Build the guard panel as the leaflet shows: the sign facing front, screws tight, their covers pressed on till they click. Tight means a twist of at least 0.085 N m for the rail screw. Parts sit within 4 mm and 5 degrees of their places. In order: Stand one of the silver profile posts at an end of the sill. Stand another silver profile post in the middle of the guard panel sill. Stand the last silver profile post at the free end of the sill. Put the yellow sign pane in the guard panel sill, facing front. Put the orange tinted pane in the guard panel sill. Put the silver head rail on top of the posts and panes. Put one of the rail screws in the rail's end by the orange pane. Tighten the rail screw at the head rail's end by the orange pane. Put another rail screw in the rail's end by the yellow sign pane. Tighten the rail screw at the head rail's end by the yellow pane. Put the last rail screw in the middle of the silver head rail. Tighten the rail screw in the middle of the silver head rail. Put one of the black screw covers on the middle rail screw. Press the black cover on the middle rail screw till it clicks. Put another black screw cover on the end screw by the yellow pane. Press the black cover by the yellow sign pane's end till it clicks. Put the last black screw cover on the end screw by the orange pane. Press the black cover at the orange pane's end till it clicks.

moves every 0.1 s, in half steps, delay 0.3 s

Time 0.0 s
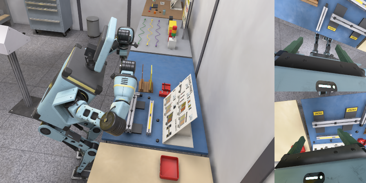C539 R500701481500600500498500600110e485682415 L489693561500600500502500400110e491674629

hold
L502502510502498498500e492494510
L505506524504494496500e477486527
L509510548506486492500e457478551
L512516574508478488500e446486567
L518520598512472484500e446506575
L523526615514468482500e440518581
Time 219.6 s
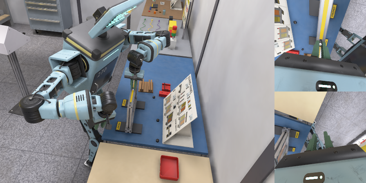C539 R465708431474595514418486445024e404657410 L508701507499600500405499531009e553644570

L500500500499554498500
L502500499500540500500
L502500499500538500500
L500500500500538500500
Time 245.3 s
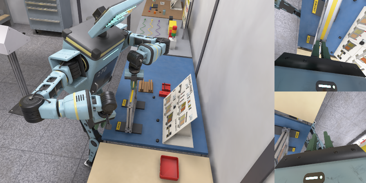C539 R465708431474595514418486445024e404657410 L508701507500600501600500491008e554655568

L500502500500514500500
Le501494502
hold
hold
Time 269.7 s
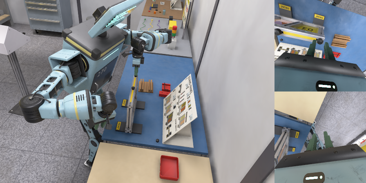C539 R465708431474595514418485445024e404657410 L512696542500600499511501599028e561652601

hold
hold
hold
hold
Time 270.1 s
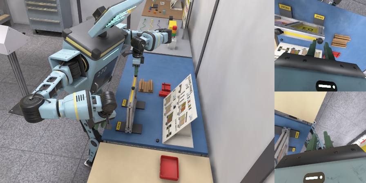C539 R465708431474595514418485445024e404657410 L512696542500600499511501599019e561652601

hold
L500502500
L500508500
L500512500
L500510500
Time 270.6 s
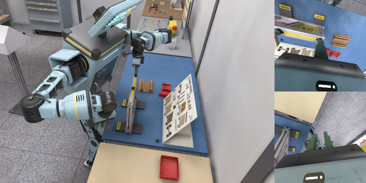C539 R465708431474595514418485445024e404657410 L512696542500600499511501599000e561652601

L500510500
L500514500
L500514500
hold
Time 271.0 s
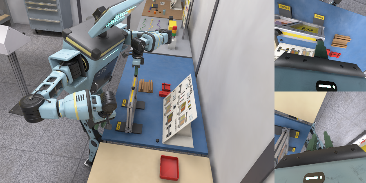C539 R465708431474595514418486445024e404657410 L512698542500600499511501599000e562653601

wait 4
L500512500
L500504500
L500498500
L500490500
L500488500
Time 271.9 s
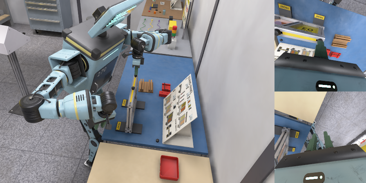C539 R464708431474595514418485445024e404657410 L512698542500600499511501599000e562653601

hold
hold
L500500500
hold
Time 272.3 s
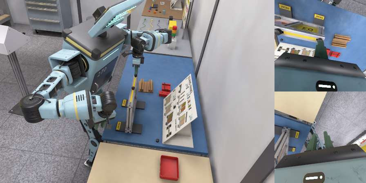C539 R465708431474595514418486445024e404657410 L512696542500600499511501599000e561652601

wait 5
L500506500
L500512500
L500514500
L500514500e500500500
L500518500
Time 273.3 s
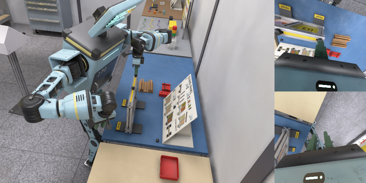C539 R465708431474595514418486445024e404657410 L512697542500600499511501599000e561653601

L500522500
hold
hold
hold
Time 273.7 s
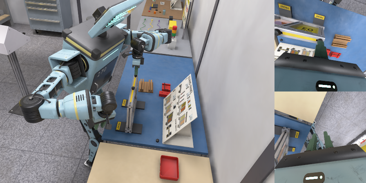C539 R464708431474595514418486445024e404657410 L512698542500600499511501599000e562652601

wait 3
L500514500
L500506500
L500496500
L500488500
hold
L500496500
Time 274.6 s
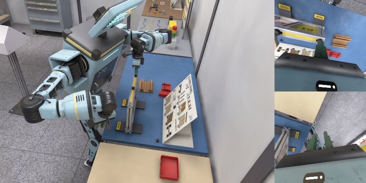C539 R465708431474595514418485445024e404657410 L512698542500600499511501599000e562653601

hold
hold
hold
hold
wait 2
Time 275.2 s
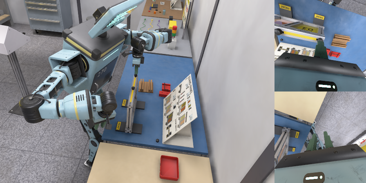C539 R465708431474595514418486445024e404657410 L512696542500600499511501599000e561651601

hold
L500504500
L500512500
L500518500
L500518500
L500518500
L500522500
L500524500
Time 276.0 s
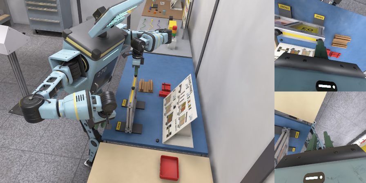C539 R465708431474595514418486445024e404657410 L512698542500600499511501599000e562653601

hold
hold
hold
L500526500
hold
L500524500
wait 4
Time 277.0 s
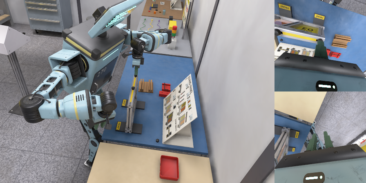C539 R464708431474595514418486445024e404657410 L512698542500600499511501599000e562653601

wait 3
L500516500
R504502500 L500506500
R515506503 L500498500
R529514508498498496503 L501490502
R550526514497496495500 L502476504502498499500
R572538521498494492503 L506468508501496497500
R594550528497492490500 L522472520504492495500
